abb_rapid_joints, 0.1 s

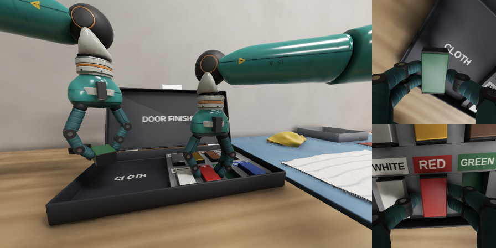R joints 100 36 -70 93 -96 91 -32, 482 -3 39, 0 0 -100, 35 -94 0, 40, tips 0 -29 146, 12 28 147, -12 28 147. L joints 105 80 -76 122 -81 84 28, 426 228 103, 0 1 -100, 79 -61 0, 31, tips 0 25 145, 12 -24 146, -12 -24 146. Torso joints 419. Base. Camera 193 13 191, 98 14 -14, 14 -99 0
T_ROB_R: MoveAbsJ [100.5,35.6,-69.7,92.8,-96.0,91.5,-32.2], vmax, fine, tool0;
T_ROB_R: g_MoveTo 39.5;
T_ROB_R: Set_thumb [0.0,-28.7,145.7];
T_ROB_R: Set_index [11.5,27.8,146.6];
T_ROB_R: Set_middle [-11.5,28.0,146.6];
T_ROB_L: MoveAbsJ [104.8,80.4,-76.0,122.1,-81.4,84.3,27.7], vmax, fine, tool0;
T_ROB_L: g_MoveTo 31.4;
T_ROB_L: Set_thumb [0.0,24.7,145.3];
T_ROB_L: Set_index [11.5,-23.9,146.2];
T_ROB_L: Set_middle [-11.5,-23.8,146.4];
Set_torso [418.9];
Set_base [0.0,0.0,0.0];

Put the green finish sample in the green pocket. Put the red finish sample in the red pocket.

T_ROB_R: MoveAbsJ [101.6,37.7,-68.1,94.1,-94.2,93.3,-26.9], vmax, fine, tool0;
T_ROB_R: g_MoveTo 46.1;
T_ROB_R: Set_thumb [0.0,-31.9,145.6];
T_ROB_R: Set_index [11.5,30.6,146.6];
T_ROB_R: Set_middle [-11.5,30.7,146.6];
T_ROB_L: MoveAbsJ [106.6,69.1,-75.2,117.3,-82.3,85.9,27.6], vmax, fine, tool0;
T_ROB_L: g_MoveTo 16.5;
T_ROB_L: Set_thumb [0.0,14.9,142.3];
T_ROB_L: Set_index [11.5,-17.6,144.8];
T_ROB_L: Set_middle [-11.5,-16.4,144.8];
Set_base [0.1,-0.1,0.0];
